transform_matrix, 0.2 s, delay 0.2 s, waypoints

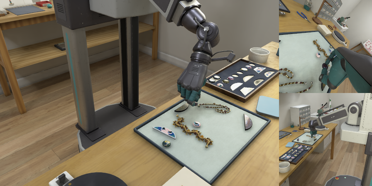R 543 -156 789, 1 -3 -100, 29 -96 3, 0, tips 18 33 104, 19 62 105, 7 32 70, -8 29 65, -17 31 57. Base. Camera 895 -716 1234, -62 57 -53, 67 74 0
matrix: 0.957 0.288 0.014 0.543 0.288 -0.957 -0.032 -0.156 0.004 0.034 -0.999 0.789; gripper: 0.000; thumb: 0.018 0.033 0.104; index: 0.019 0.062 0.105; middle: 0.007 0.032 0.070; ring: -0.008 0.029 0.065; little: -0.017 0.031 0.057
base: 0.000 0.000 0.000

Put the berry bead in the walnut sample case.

matrix: 0.961 0.274 0.013 0.549 0.275 -0.961 -0.031 -0.067 0.004 0.033 -0.999 0.807; thumb: 0.018 0.037 0.101; index: 0.020 0.055 0.102; middle: 0.007 0.033 0.071; ring: -0.008 0.029 0.062; little: -0.016 0.031 0.058
